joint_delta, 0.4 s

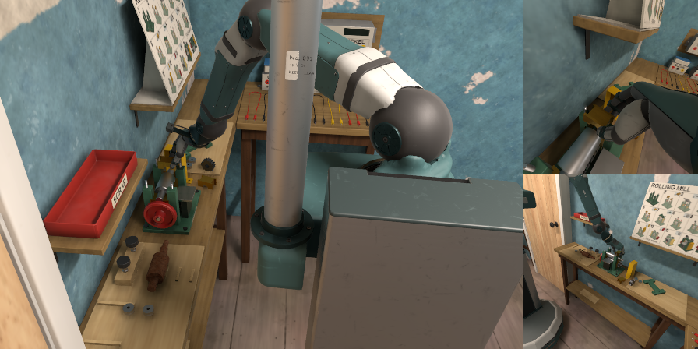R joints -45 72 80 -17 45, 516 512 161, -13 48 -87, 98 19 -4, 26, tips 15 25 124, 23 67 125, 6 65 125. Torso joints 936. Base. Camera -538 160 890, 81 7 -58, 11 -99 2

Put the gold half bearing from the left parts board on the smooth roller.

R501505497497500485t504526492i498486496m499488495 B500500500
